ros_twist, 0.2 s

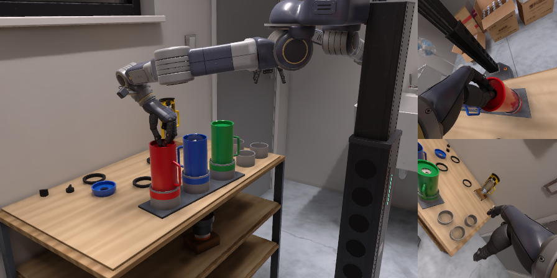R 392 -310 348, -1 -2 -100, 93 38 -2, 96, tips 15 -12 123, 24 106 124, 6 107 125, -10 40 66, -22 40 59. L 444 311 232, -1 4 -100, 94 33 0, 0, tips 19 -39 124, 22 -54 125, 6 -50 123, -10 -42 56, -22 -42 51. Base. Camera -345 1141 615, 56 -77 -31, -81 -59 -1

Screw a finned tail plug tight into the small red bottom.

right_twist: {linear: {x: 0.000, y: -0.002, z: -0.001}, angular: {x: 0.00, y: 0.00, z: 0.00}}
right_gripper: {position: 0.096}
right_thumb: {thumb_x: 0.000, thumb_y: 0.000, thumb_z: 0.000}
right_index: {index_x: 0.000, index_y: 0.000, index_z: 0.000}
right_middle: {middle_x: 0.000, middle_y: 0.000, middle_z: 0.000}
right_ring: {ring_x: 0.000, ring_y: 0.000, ring_z: 0.000}
right_little: {little_x: 0.000, little_y: 0.000, little_z: 0.000}
left_twist: {linear: {x: 0.000, y: 0.003, z: 0.000}, angular: {x: -0.01, y: 0.06, z: -1.25}}
left_gripper: {position: 0.000}
left_thumb: {thumb_x: 0.000, thumb_y: 0.000, thumb_z: 0.000}
left_index: {index_x: 0.000, index_y: 0.000, index_z: 0.000}
left_middle: {middle_x: 0.000, middle_y: 0.000, middle_z: 0.000}
left_ring: {ring_x: 0.000, ring_y: 0.000, ring_z: 0.000}
left_little: {little_x: 0.000, little_y: 0.000, little_z: 0.000}
cmd_vel: {linear: {x: 0.000, y: 0.000}, angular: {z: 0.00}}
